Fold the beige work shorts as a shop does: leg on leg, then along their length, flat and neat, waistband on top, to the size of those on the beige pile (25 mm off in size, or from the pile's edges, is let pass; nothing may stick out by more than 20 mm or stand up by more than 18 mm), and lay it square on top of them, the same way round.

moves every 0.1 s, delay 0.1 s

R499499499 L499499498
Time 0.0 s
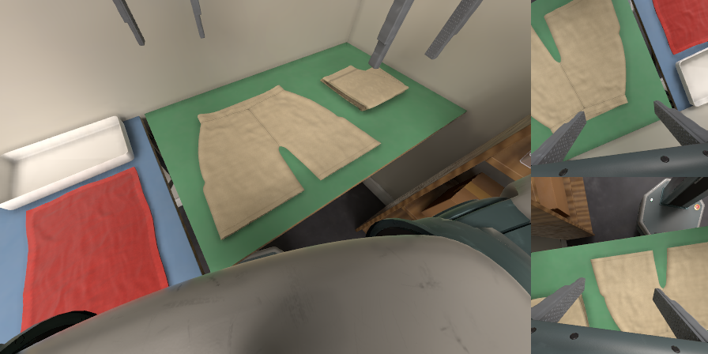C559 R572550353500600500403500475128e632483293 L444550380500600500403500475128e397497311 E485559

E491496
E469486
E437471
E403457
L500499499 E377445
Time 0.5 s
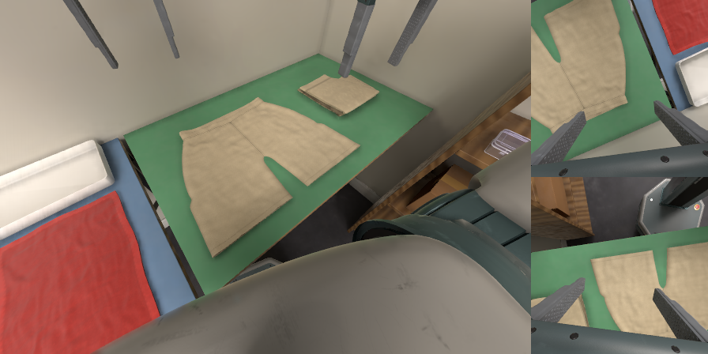C555 R552551362500600500408500460128e621484313 L421551368500600500408500460128e386499292 E475555

E361438
E359436
E369441
E392451
E424466
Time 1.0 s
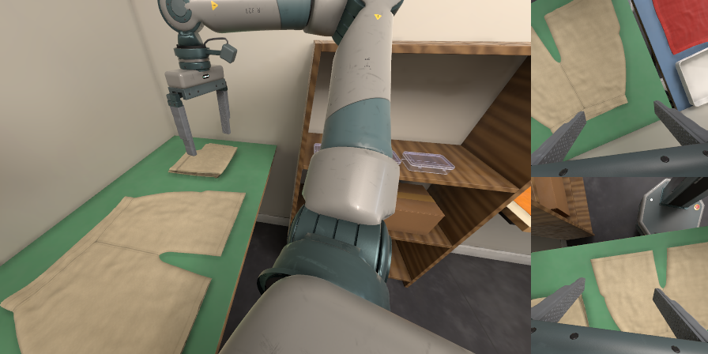C536 R454557362500600500458500409128e539490370 L352557280500600500458500409128e376504199 E434537

hold
hold
hold
hold
hold
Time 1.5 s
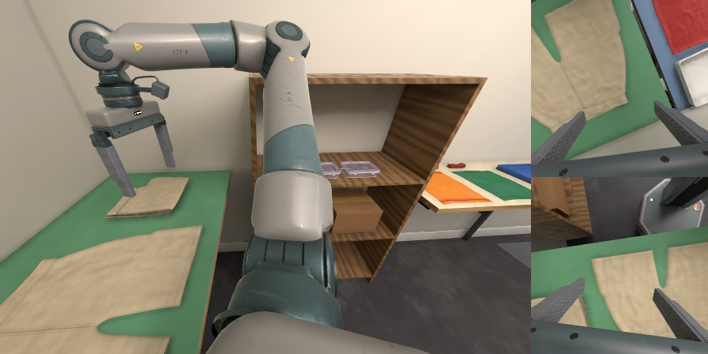C531 R429559349500600500477500403128e510492374 L345559249500600500477500403128e385506175 E423531

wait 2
E505501
E521505
E545511
E574519
E603526
E628532
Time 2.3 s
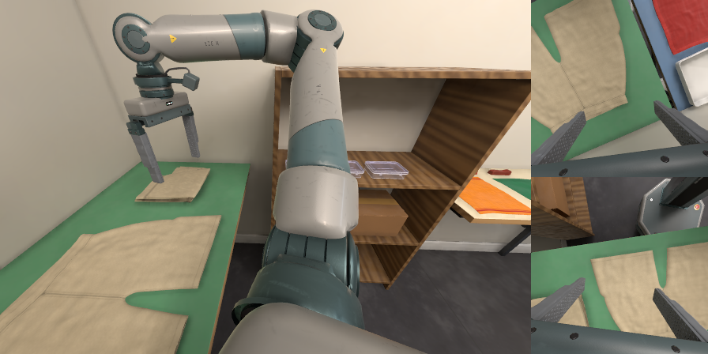C533 R448558359500600500462500408128e533491371 L350558273500600500462500408128e377505194 E432534

E647537
E660540
E666542
E664541
E656539
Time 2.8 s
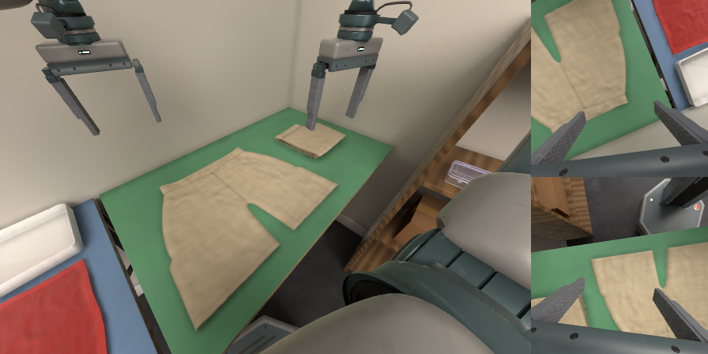C545 R555554358500600500408500462128e623487307 L424554367500600500408500462128e388502292 E477545

E641535
E619530
E593523
E562516
hold
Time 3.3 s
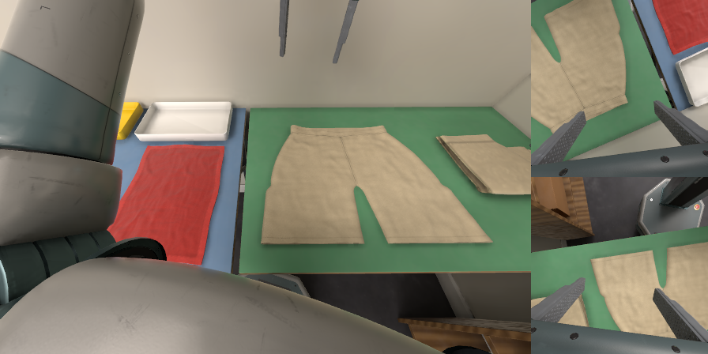C555 R625551290500600500406500534128e641484206 L535551384500600500406500534128e457498353 E519556

hold
hold
hold
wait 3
E506498
E526492
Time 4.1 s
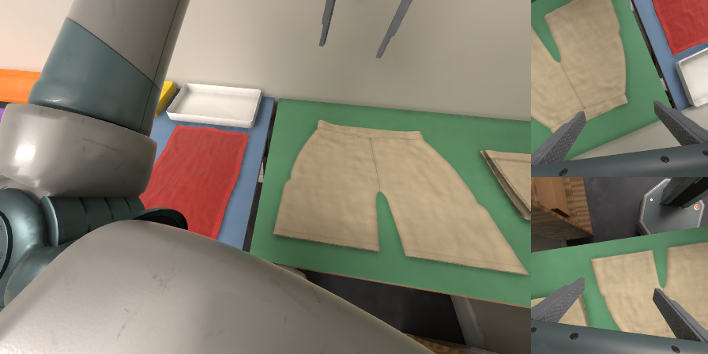C557 R631550276500600500411500545128e637483190 L552551380500600500411500545128e471498358 E526557

E557483
E590474
E618466
E636461
E640460
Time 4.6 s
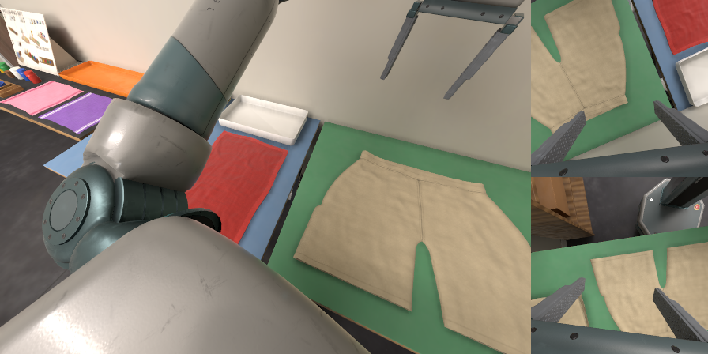C551 R637552228500600500430500571128e614485146 L596552353500600500430500571128e512499358 E545552

E630463
E608469
E576479
hold
hold
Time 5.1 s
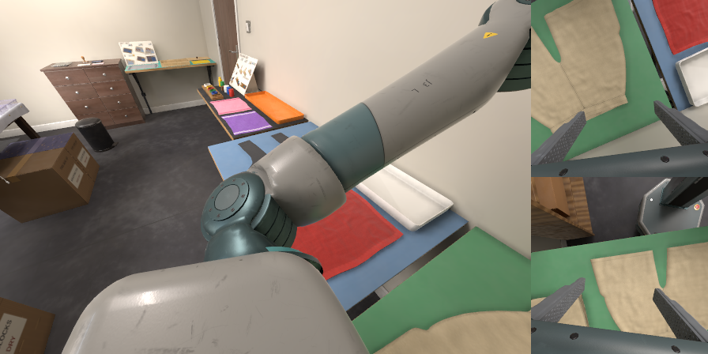C540 R605555142500600500488500599128e537488090 L648556265500600500488500599128e585503321 E582541

hold
hold
hold
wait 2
E494501
E475504
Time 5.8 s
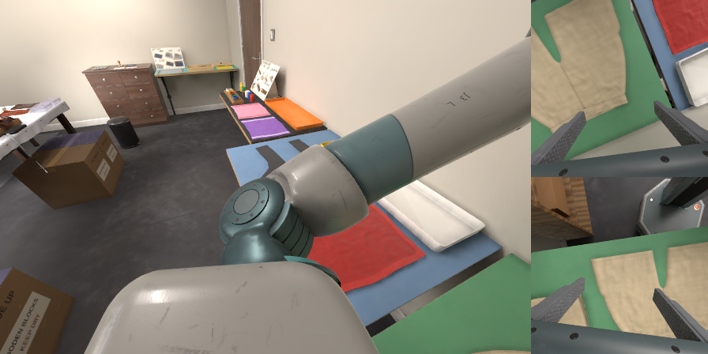C539 R599556135500600500494500600128e528488088 L650556255500600500494500600128e591503315 E586540

E446510
E413517
E384523
E363528
E352530
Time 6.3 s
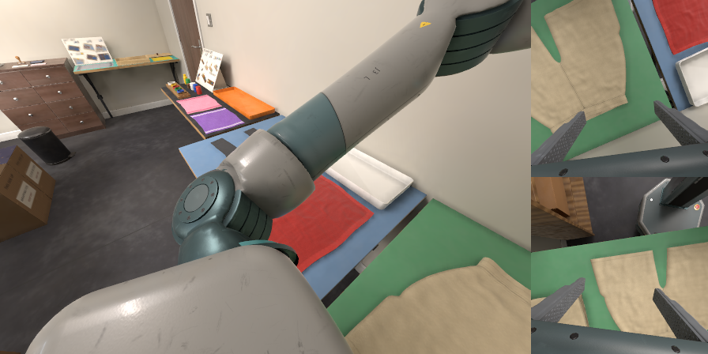C543 R624554173500600500463500593128e571487106 L635555303500600500463500593128e559502341 E568544

E352530
E363527
E385523
E417516
E452510
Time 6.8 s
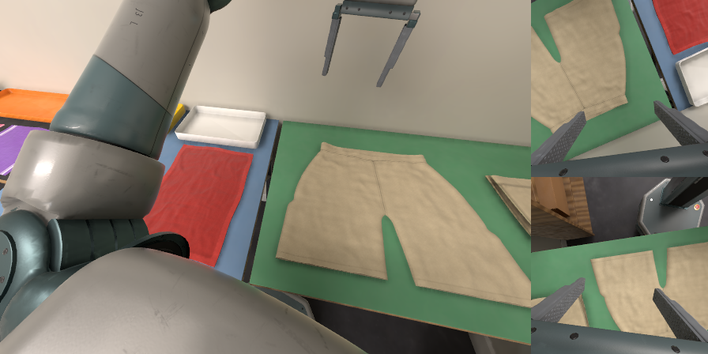C552 R629552278500600500409500542128e638485193 L547552380500600500409500542128e467499356 E524552

hold
hold
hold
hold
hold
hold
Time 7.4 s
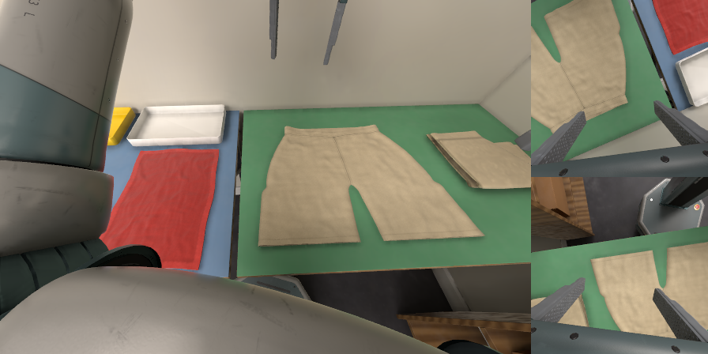C554 R620551300500600500403500526128e643484218 L522552387500600500403500526128e447499349 E514554

B500500499
B498502493
B495504482
B492507470
B490510459
B488513449
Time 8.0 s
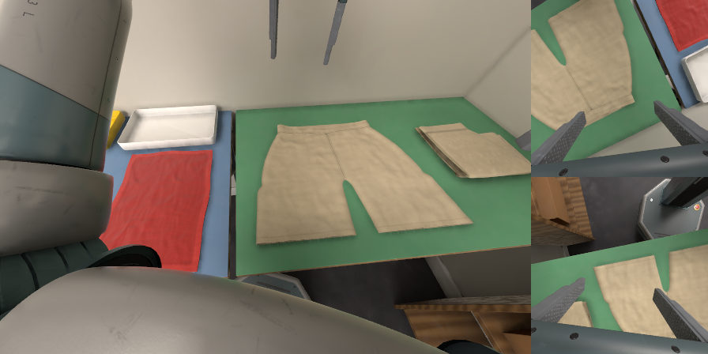C554 R620551300500600500403500526128e643484220 L522552386500600500403500526128e445499349 E514554

B486514441
B484516434
B483518428
B482519425
B482519424
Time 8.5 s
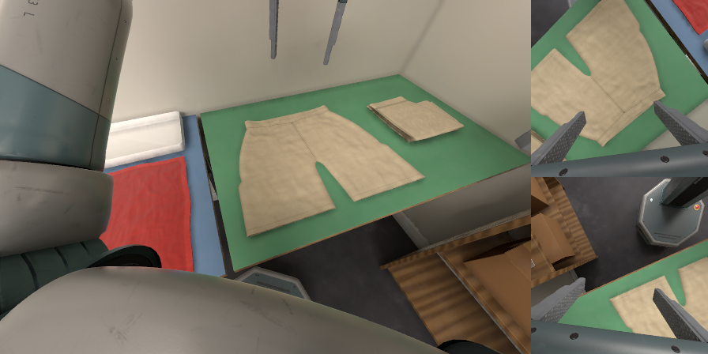C554 R620551300500600500403500526128e644484223 L522552387500600500403500526128e444499349 E514554

B482518424
B483518426
R499499499 B483517431
B485515438
B487513446
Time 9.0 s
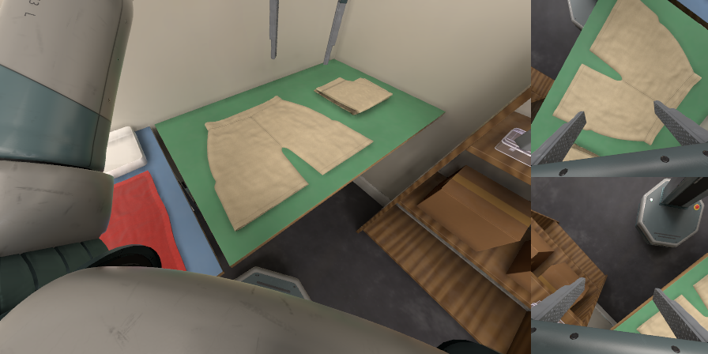C554 R620551300499600500403500526128e644484222 L522552387500600500403500526128e445499349 E514554

B489511455
B491508465
B494505476
B498502488
hold
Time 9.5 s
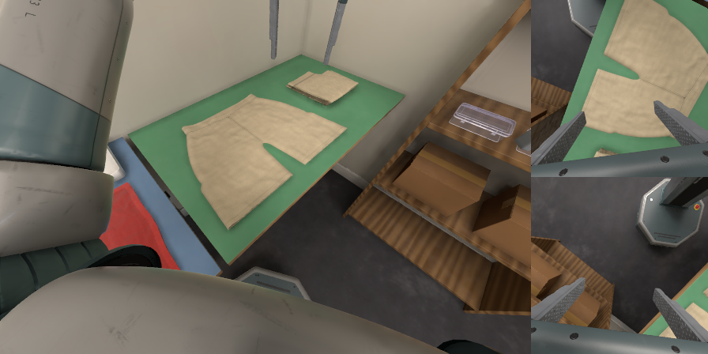C554 R620551300500600500403500526128e643484219 L522552387500600500403500526128e447499350 E514554

hold
hold
hold
L488501499500497500497
L477504501500494500494
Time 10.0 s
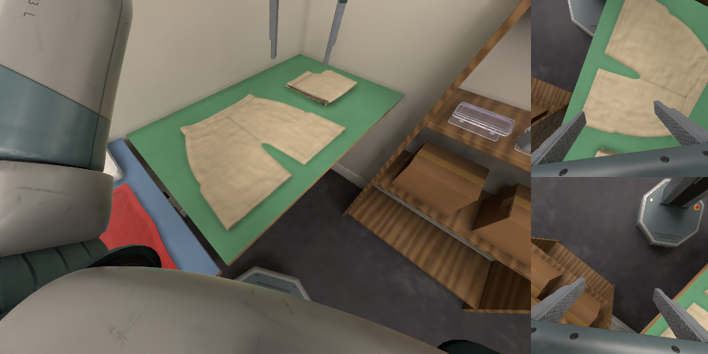C554 R620551300500600500403500526128e643484218 L522552387500600500403500526126e447499349 E514554

L468507503500491500500
R498499500 L464508503500489500496
L461509502500488500500
L459510502500487500496
L457512503500487500500e463505498
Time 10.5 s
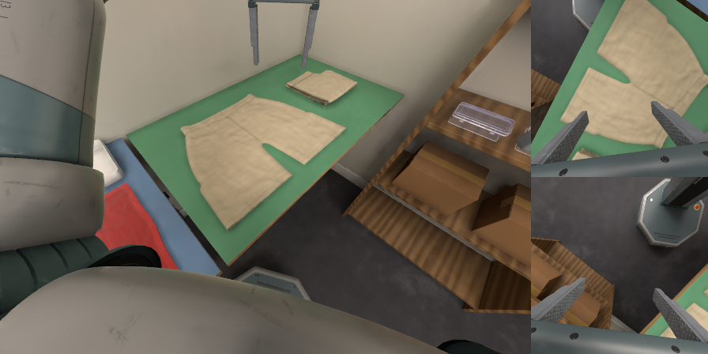C554 R620551300500600500403500526128e643484218 L508555388500600500401500510114e434500350 E514554

L456514504500486500495e463506497
L454516505500485500500e462508496
L452519505500484500495e461511495
L451521506500484500500e461512494
L451522506500483500494
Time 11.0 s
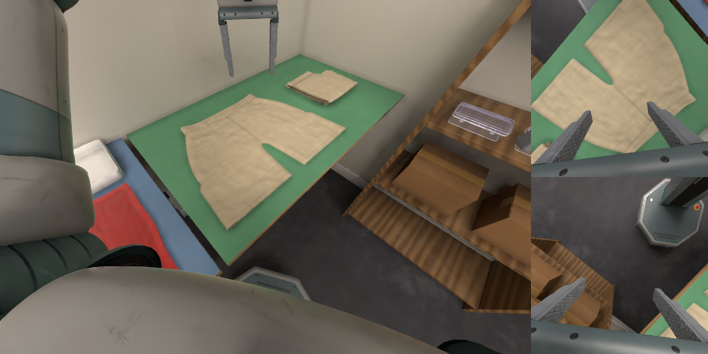C554 R620551300500600500403500526128e643484218 L488563391500600501401500487104e416503348 E514554

L451523506499483500500
L451525507500482500495
L451526507500482500500
L452527507500482500494e468514490
L453528508500482500500
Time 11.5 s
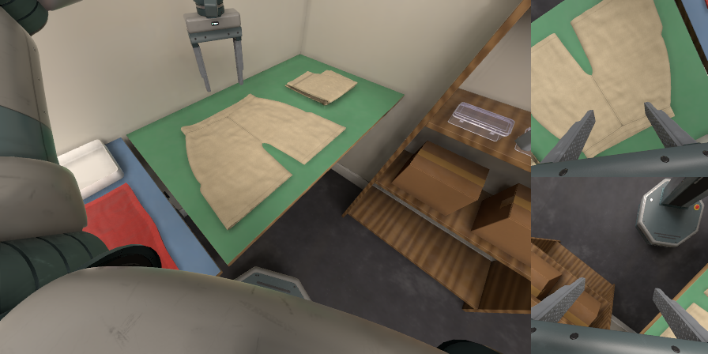C554 R620551300500600500403500526128e643484218 L466574395500600500408500460087e398510345 E514554

L455528508500482500495
L457528508500483500500
L458529508500484500493
L460529509500487501500
L462529509500490501492
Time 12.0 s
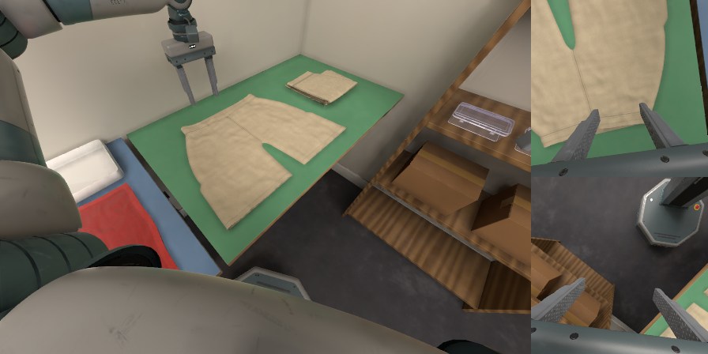C554 R620551300500600500403500526128e643484218 L446588399500600500423500437075e385517340 E514554

L465529509
L467529508501498500494e487515495
L470530507e489515496
L472529507501500500494e491514497
L475529507
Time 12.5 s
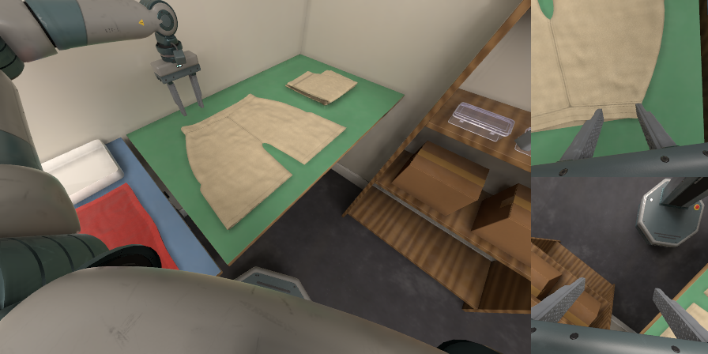C554 R620551300500600500403500526128e643484218 L431602404500600500427500432055e378525338 E514554

L477527507500500500495
L480525506
L483521505
L489513503
L495505501
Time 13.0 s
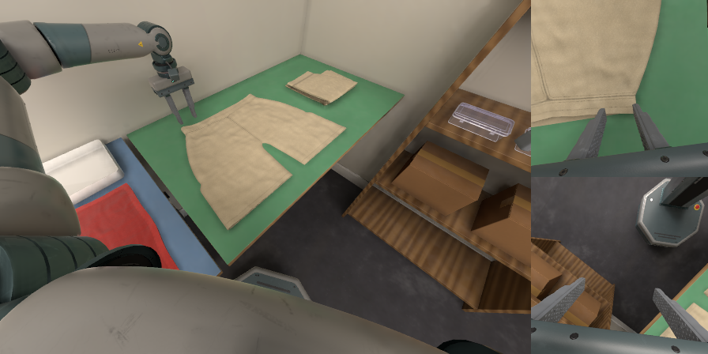C554 R620551300500600500403500526128e643484218 L421614407500600500427500432050e375532337 E514554

hold
hold
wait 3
L501498499
hold
hold
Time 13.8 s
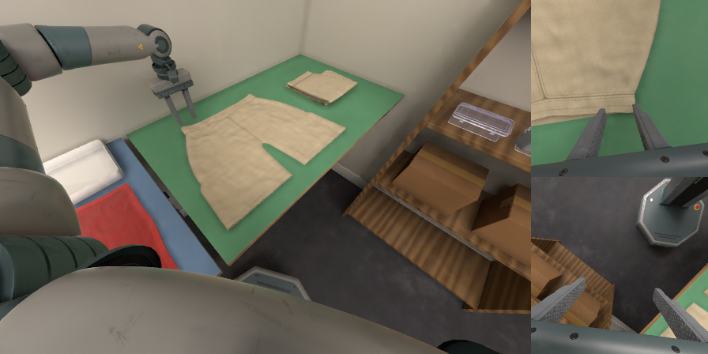C554 R620551300500600500403500526128e643484218 L421615407500600500427500432050e375532337 E514554

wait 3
R502500498500501500500
R503500496501503501500
R505501494501504501500
R507501492501506502500
R508502491501507502500
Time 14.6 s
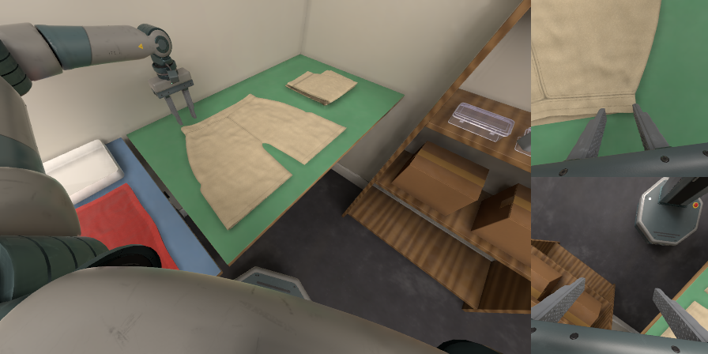C554 R621551299499600500404499529128e644485216 L421615407500600500427500432050e375532337 E514554

R510503490502509502500
R511505489502510503500e506512486
R511506488502511504500
R511507487501512504500
R511509487501513505500
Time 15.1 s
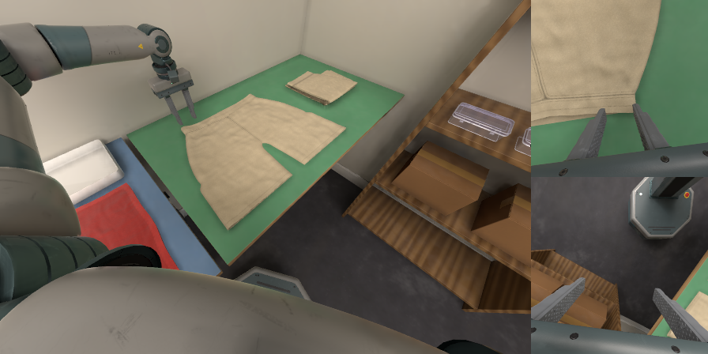C554 R626553295495600504409494542128e647491209 L421615407500600500427500432050e375532337 E514554

R511511486502514505500
R510513487502515506500e510526481
R508515487501515507500e510528483
R506517489501515508500e510530485
R503519491501515509500 L499499499
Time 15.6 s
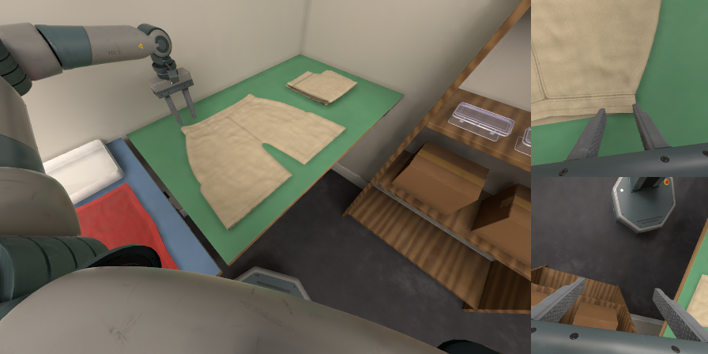C554 R630559290487599508422485561128e652503200 L421614407500600500427500432050e375532337 E514554

R501521493500515509500
R497522495499514510500
R494524497499514510500e511541498
R490524501499513511500e512547502
R487524504498512511500e512549507
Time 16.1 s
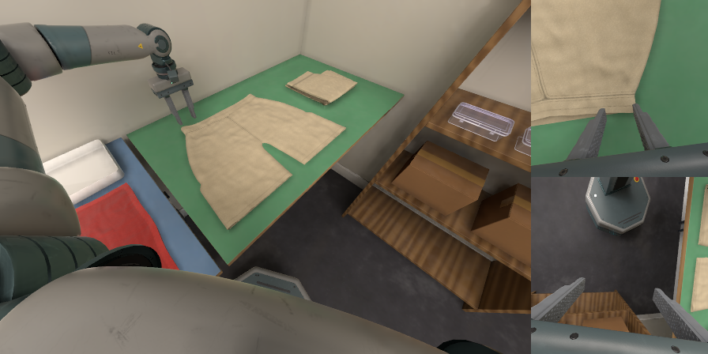C554 R630569287474596513442474577128e657521195 L421614407500600500427500432050e375532337 E514554

R483524507497511511500e510545512
R479523510497510510500e510545517
R474522513496509510500
R470519516496507510500e509548530
R467517517495506509500e506544535 Le502501502
